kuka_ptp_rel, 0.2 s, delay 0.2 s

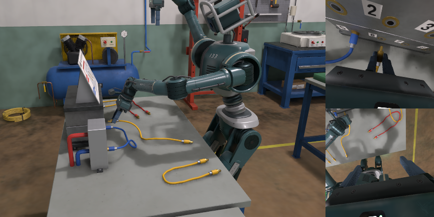R joints -14 147 52 81 146 -113 38, 347 -231 1368, 0 0 -100, 0 -100 0, 110. L joints 83 9 -96 72 57 -69 71, 607 -4 916, 49 -1 -87, 0 -100 1, 16. Torso joints 410. Base. Camera 688 1404 1517, -21 -91 -36, -97 23 1

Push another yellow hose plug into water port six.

L: PTP_REL {A1 -0.19, A2 0.07, A3 -0.01, A4 -1.14, A5 -0.78, A6 1.16, A7 -0.70}
L: GRIP(8.0)
